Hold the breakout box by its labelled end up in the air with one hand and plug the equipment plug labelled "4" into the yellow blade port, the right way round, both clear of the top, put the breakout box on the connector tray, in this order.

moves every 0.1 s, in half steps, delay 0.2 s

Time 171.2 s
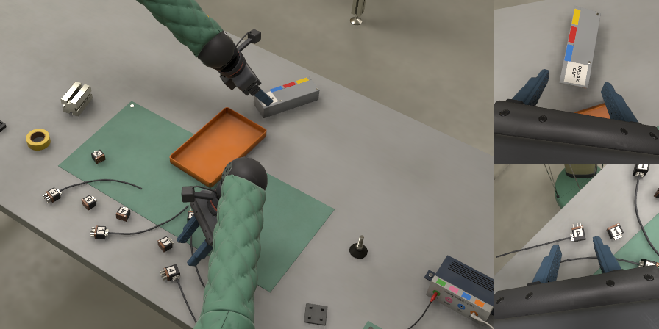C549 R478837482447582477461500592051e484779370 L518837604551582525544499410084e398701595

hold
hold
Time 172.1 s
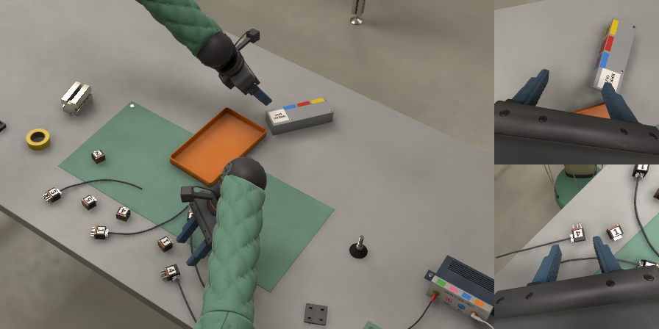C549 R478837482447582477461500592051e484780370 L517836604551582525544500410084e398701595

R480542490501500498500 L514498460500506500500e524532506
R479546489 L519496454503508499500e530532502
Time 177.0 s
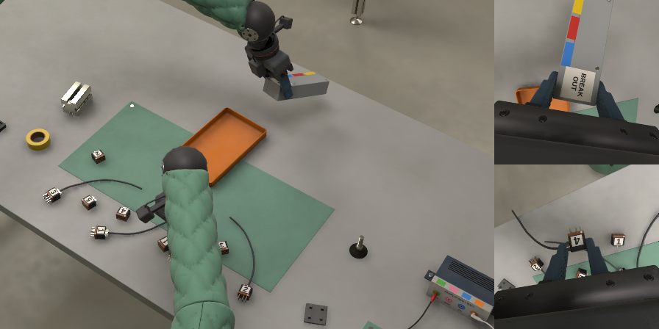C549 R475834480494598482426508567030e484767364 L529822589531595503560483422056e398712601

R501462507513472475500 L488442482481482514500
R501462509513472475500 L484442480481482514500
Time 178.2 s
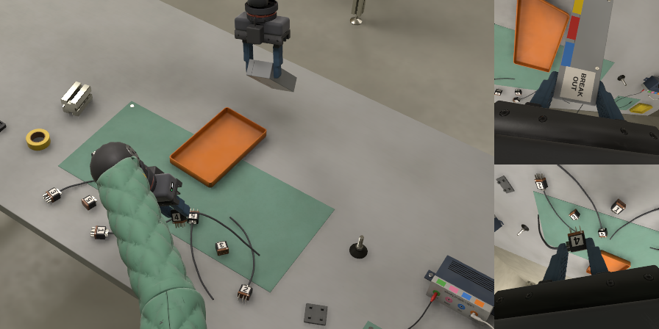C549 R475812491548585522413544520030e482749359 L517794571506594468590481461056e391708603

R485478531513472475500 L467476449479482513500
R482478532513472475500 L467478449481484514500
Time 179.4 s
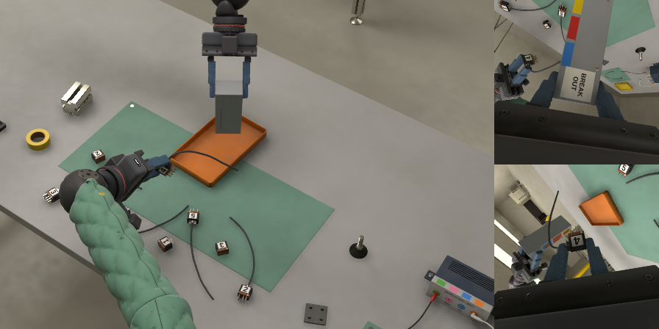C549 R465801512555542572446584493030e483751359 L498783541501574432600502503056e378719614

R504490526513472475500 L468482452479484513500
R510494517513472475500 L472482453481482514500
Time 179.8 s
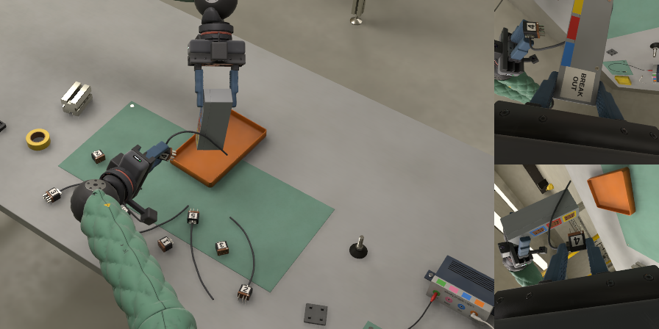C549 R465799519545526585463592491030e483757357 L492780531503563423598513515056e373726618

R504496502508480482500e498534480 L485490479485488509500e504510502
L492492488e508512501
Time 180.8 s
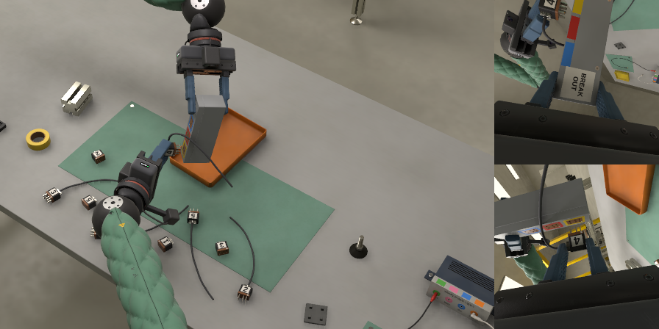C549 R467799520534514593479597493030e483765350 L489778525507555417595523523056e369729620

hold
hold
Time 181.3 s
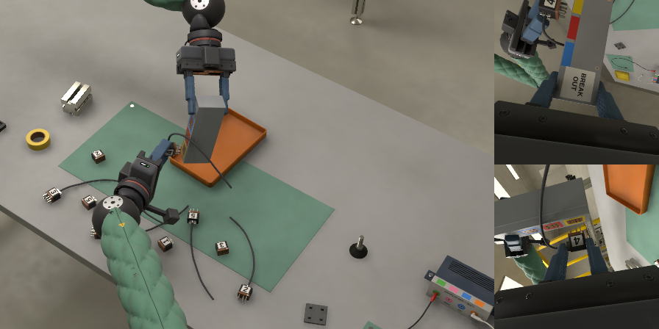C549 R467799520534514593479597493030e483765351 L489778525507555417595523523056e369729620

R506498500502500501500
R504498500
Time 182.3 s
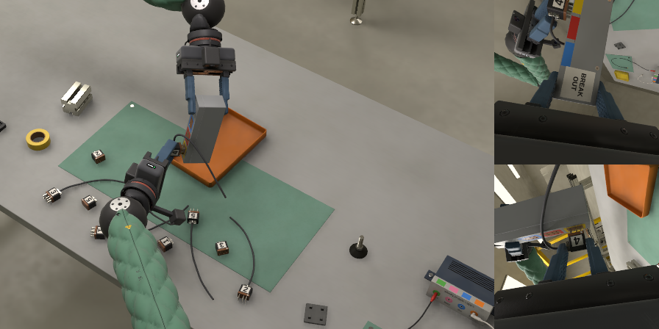C549 R469800521533513593478597494030e483769350 L489778525507555416595523523056e369729620

R504498500500502500500 L493496497498500506500
R506498500 L491494496496502509500
R510498502498504504500 L489494495496502514500
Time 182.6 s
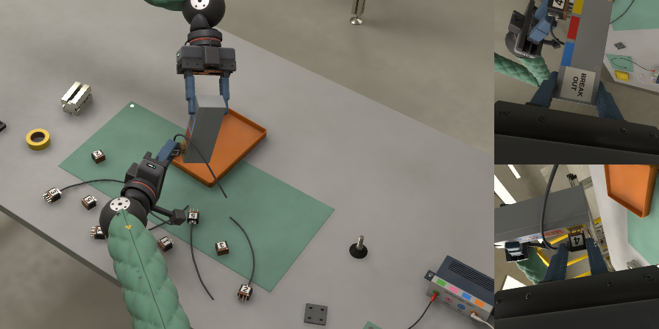C549 R470800521533513593478597494030e483768350 L489778525507555417595523523056e369729620

R513498501 L488494493495504517500
R511500500500504494500
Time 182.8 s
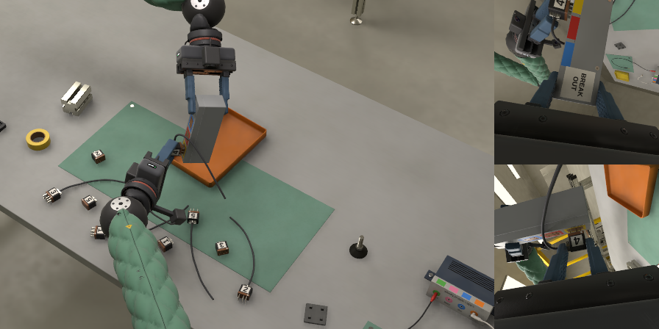C549 R470800521533513593478597494030e483768350 L489778525506554416594524523056e369729620

R510502498505504483500
R509500499501504498500e501506507 L487496495496502514500e523496492
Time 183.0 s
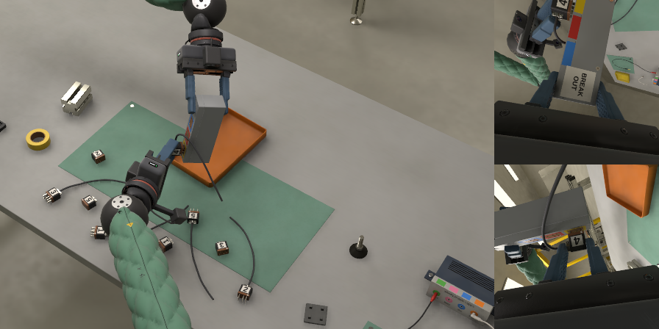C549 R470800521533514593477597494030e483767350 L489778525505554416594525522056e370729619

R511496500495504517500e502470510 Le522500494
R509494499498504504500e502490510 Le522498494
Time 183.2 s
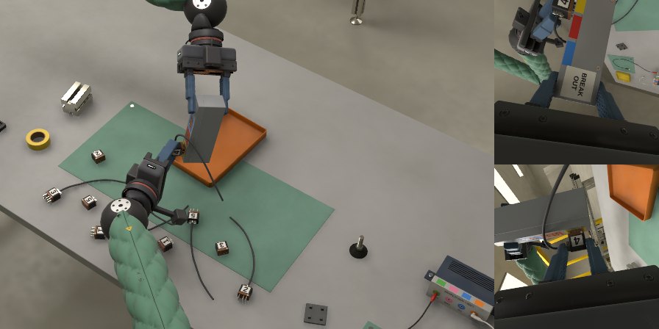C549 R470800521534511593482598495030e483771350 L489778525505554416594525522056e370729619

R509502499505504483500
R510502498502504494500
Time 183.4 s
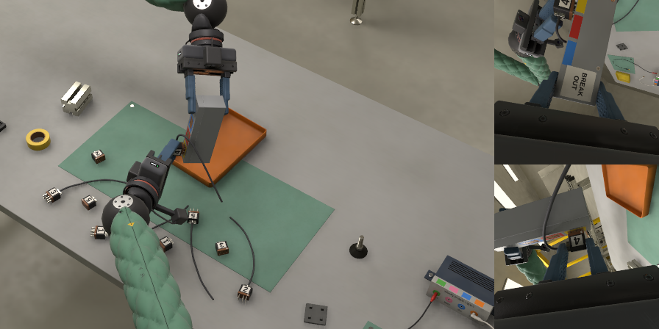C549 R471800521533515593475597493030e483767351 L489777525505553416594526522057e370729620

R512496498496504516500
R509496499498504504500
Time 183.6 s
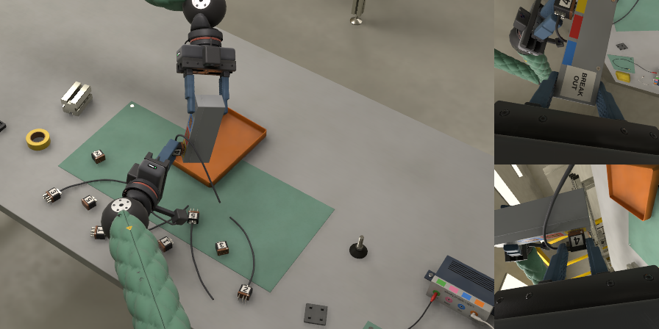C549 R471801522534510593482598496030e483770350 L488778525505554416594526522057e370729620

R506500500502504484500
R509500499500504494500
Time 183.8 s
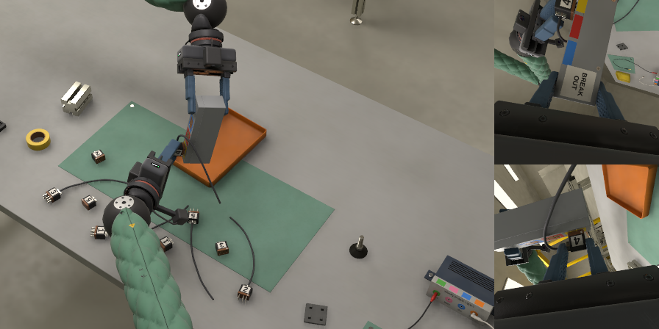C549 R471800521533515593475597493030e483768350 L489778525505553416594526522057e370729620

R512494498496504514500e503474508
R509496499498504504500
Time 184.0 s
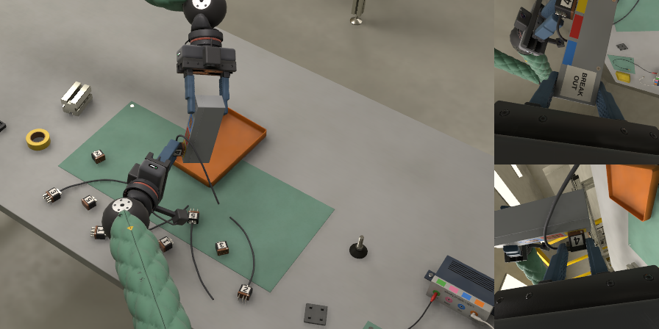C549 R471801522534511593482598495030e483770350 L489778525505553416594526522057e370729620

R507502499504504484500
R509500499502504494500 L489498495
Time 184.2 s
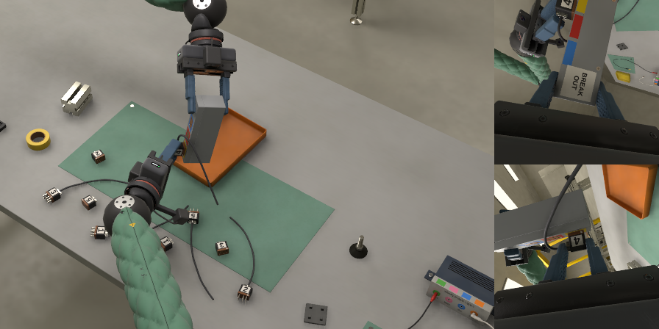C549 R471800522533514593476597494030e483767350 L489778525505553415594526522057e370729620

R512496498496504514500
R509494499498504504500
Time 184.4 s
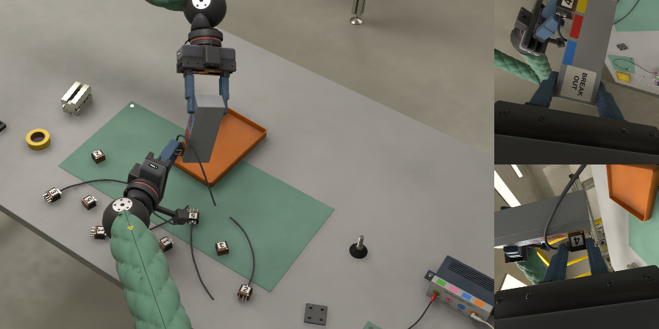C549 R471801522534511593482598496030e483770350 L488778525505553416594526522057e370729620

R505502498502502484500
R507498499500502496500
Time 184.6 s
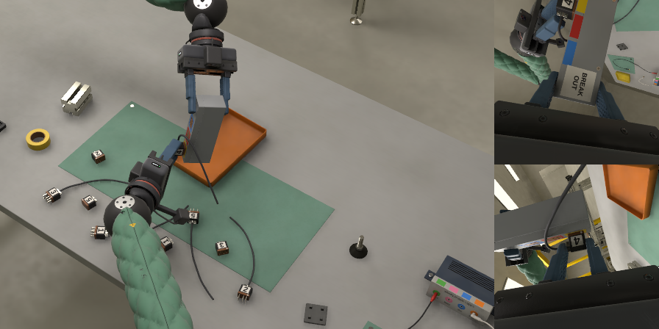C549 R472800522534514593476597494030e483768350 L489777525505553415594527522057e370729620

R507494499496502514500
R507494499500504506500e501492507
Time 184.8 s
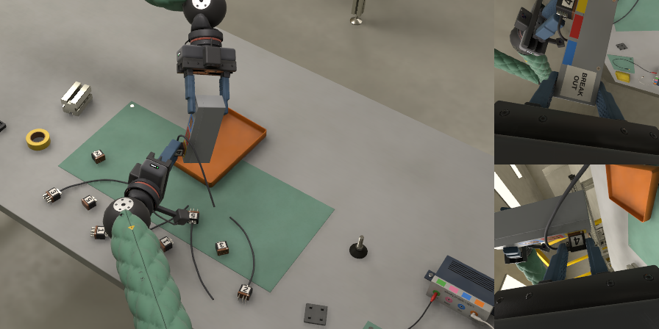C549 R471801522534511593482598495030e483770350 L489778525506553416594526523057e370729620

R507500499504504486500
R507500499501502492500
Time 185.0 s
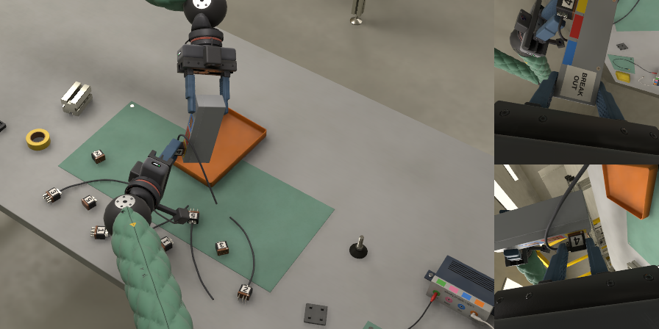C549 R471800522533515593475597493030e483768350 L489777525505553415594527523057e370729620

R507496499498502506500
R507496499498502504500
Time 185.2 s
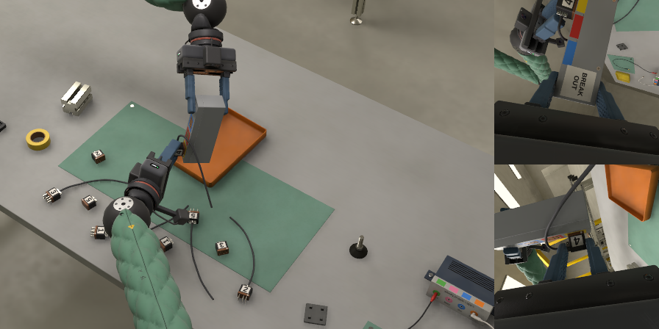C549 R471801522534512593481598495030e483769350 L489778525506553416594526523057e370729620

R507498499502504494500
hold
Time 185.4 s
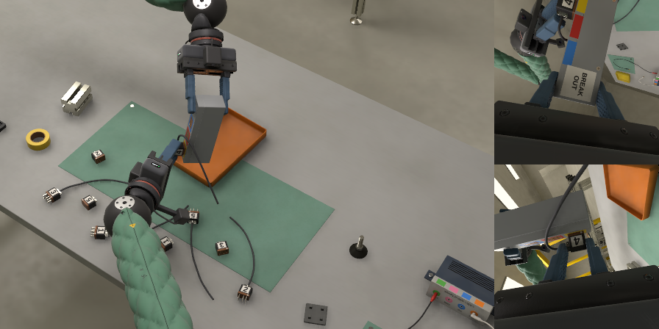C549 R471800522533514593477597493030e483768350 L489777525505553415594527522057e370729620

R507498499501504498500
R503496497500502500500 L493498497500502504500
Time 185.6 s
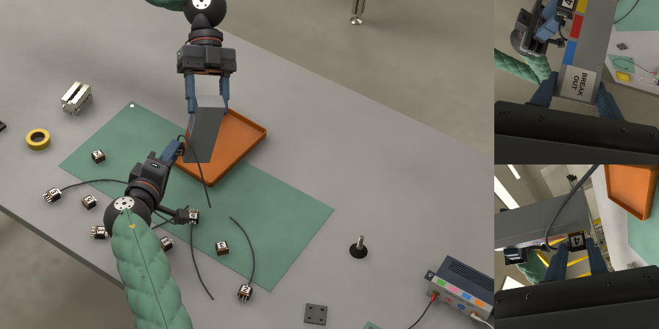C549 R471801522534513593479597494030e483769350 L489778525505553416594526522057e370729620

R501496498 L494498498503500497500
R497494497500500500500 L498498499504500495500
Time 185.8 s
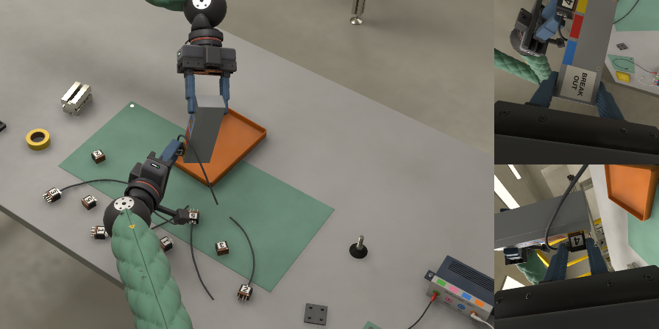C549 R471801522534513593479598494030e483769350 L489778525505553416594526522057e370729620

R495494496 L500498500502500496500
L501498498501500498500
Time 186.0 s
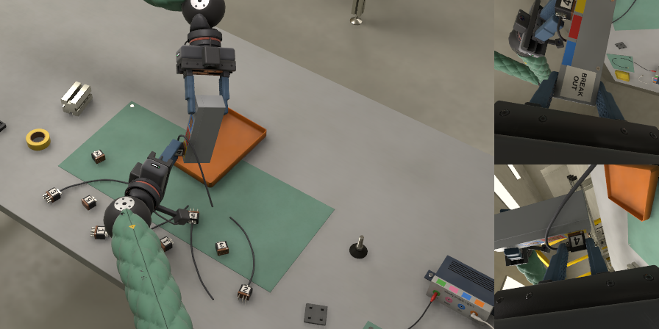C549 R472801522534513593479598494030e483769350 L489778525507554416595523523056e369729620

hold
hold
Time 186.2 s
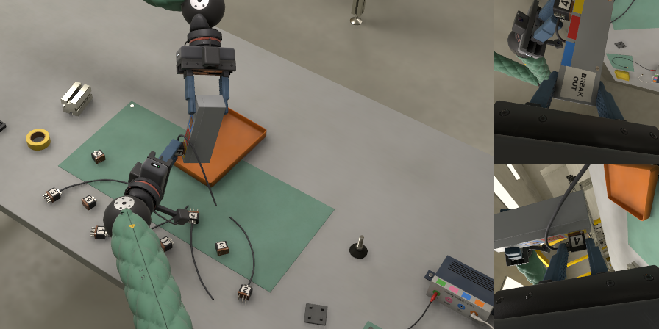C549 R471801521534513593478597494030e483769350 L489778525507554416595523523056e369729620

hold
L496496498
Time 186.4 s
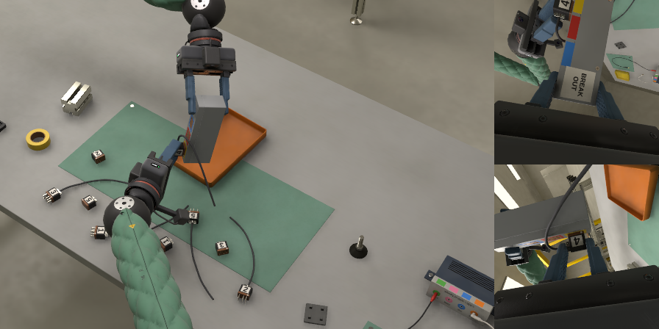C549 R472801521534513593478597494030e483769350 L489778525507554416595523523056e369729620

R496496498501500498520 L496496498502500501500
hold
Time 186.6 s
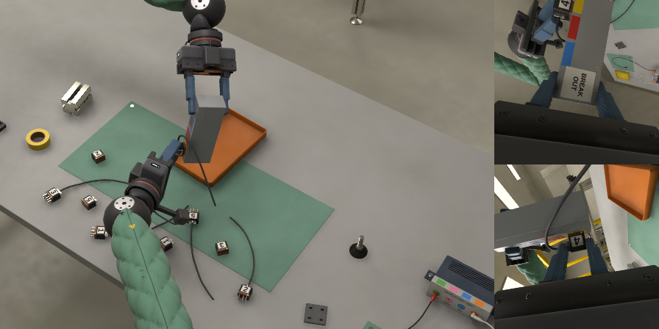C549 R472801521534513593478597494030e483769350 L489778525507554416595523523056e369729620

hold
hold
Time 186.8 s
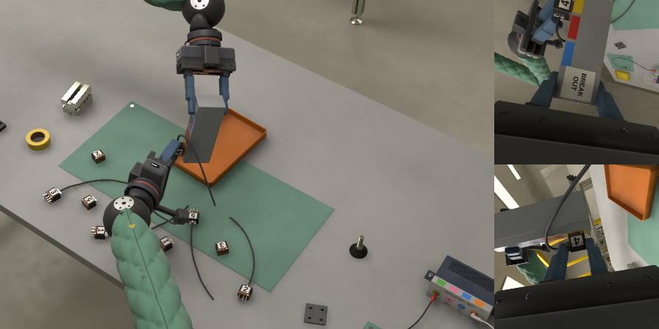C549 R471801522534513593479597494030e483769350 L489778525507554416595523523056e369729620

R496496494
R491494479
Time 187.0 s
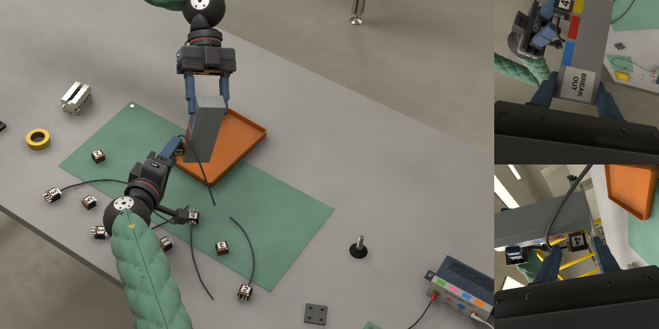C549 R471800522534513593479598494050e483769350 L489778525507555417595523523056e369729620

R483492458e494496467
R474488428e488494436
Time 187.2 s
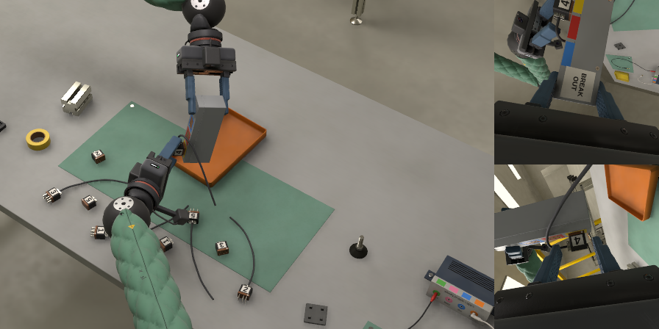C549 R471800521534513593479598494050e483769350 L489778525507555417595523523056e369729620

R470484405e480494414 L494496498
R478486391e470498394 L490500504508504497500
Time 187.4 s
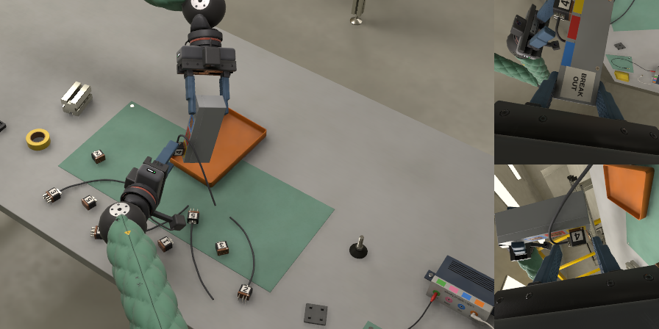C549 R469800516534513593479598494050e482768347 L489778525507555417595523523056e369729620

R490492394e466502395 L482506512518510494500
R498498412e468506411 L470512524525514491500
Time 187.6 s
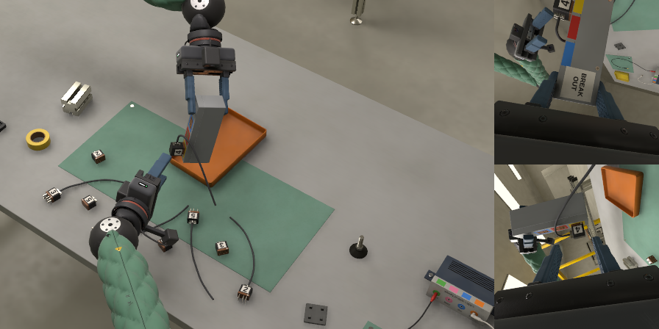C549 R467798506534513593479598494050e480767337 L489778525507555417595523523056e369729620

R501498440e475506435 L460516533530516491500
R500498470e487504469 L457518541532518490500
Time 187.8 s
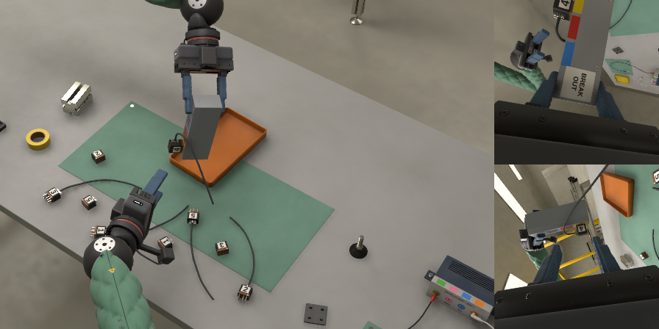C549 R466798495534513593479598494050e476767326 L487779527505561421596519520056e368728620

L456518542532518490500
L457518541532518490500
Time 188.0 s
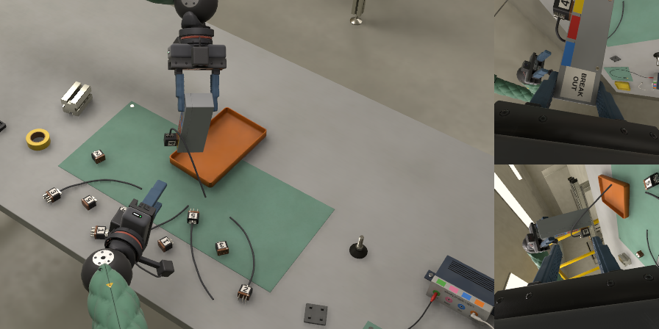C549 R466798489534513593479598494050e473767319 L482782531503569428598513517056e365727620

L457518541532518490500
L458518539534520491500
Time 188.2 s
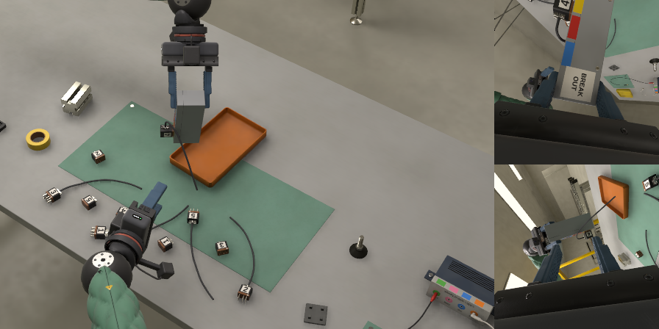C549 R466798489534513593479598494050e472767317 L478784535502577436599507511056e362727621

R500496496 L456518538535520489500
L458518539532518490500
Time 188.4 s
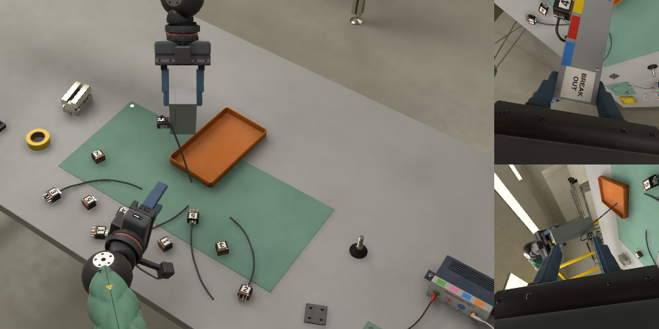C549 R466798489534513593479598494050e472767317 L474786540501584446600503505056e359727621

L459520541532518490500
L461526542534518491500
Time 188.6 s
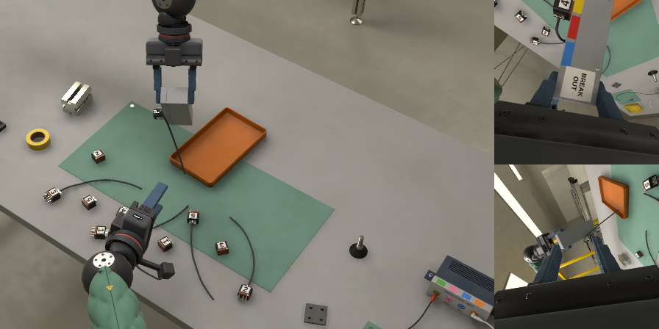C549 R467798489534513593479598494050e472767317 L470789543501590456600498499056e356727622

L466528540532518490500
L471532538533518488500
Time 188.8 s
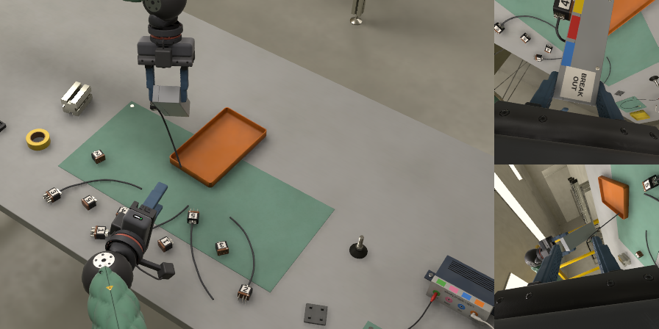C549 R467798489534513593479598494050e472767317 L466791548502594467600495492056e353729623

L476538536535518489500
L485544531535518489500
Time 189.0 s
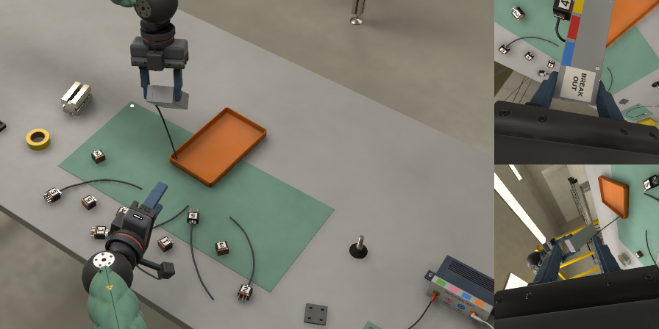C549 R467798489534513593479598494050e472767317 L463795552504597477599493485056e350731624

L496548524534518491500
L508548516532518490500
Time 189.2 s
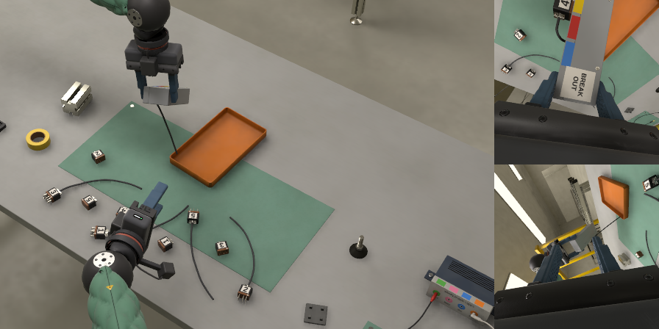C549 R467798489534513593479598494050e472767317 L462798555506599486597491479056e348732624

L514548512534518491500
L520548508535520489500e556460480
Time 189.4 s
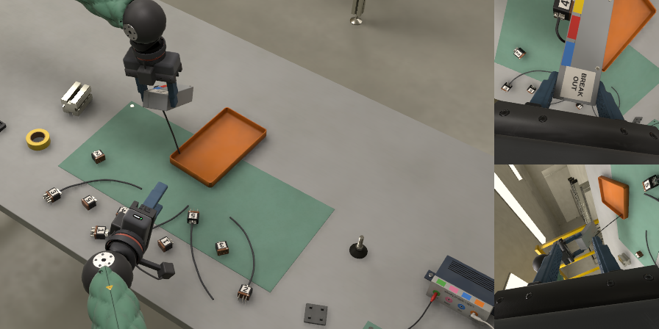C549 R467798489534513593479598494050e472767317 L461805559510600500595490470056e348732624

L524544506533518488500
L525542502533518488500
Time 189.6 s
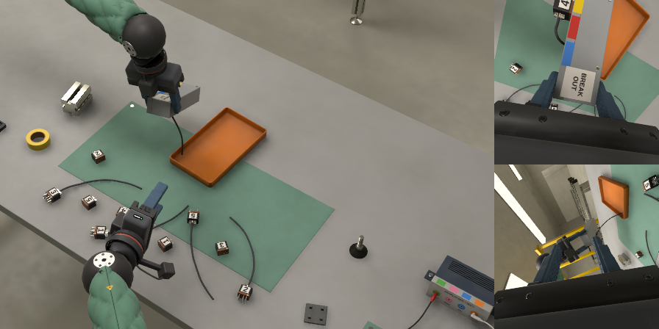C549 R467798489534513593479598494050e472767317 L463809560513599508593491465056e352728623

R496496498 L526540500533518488500
L529542497533518488500
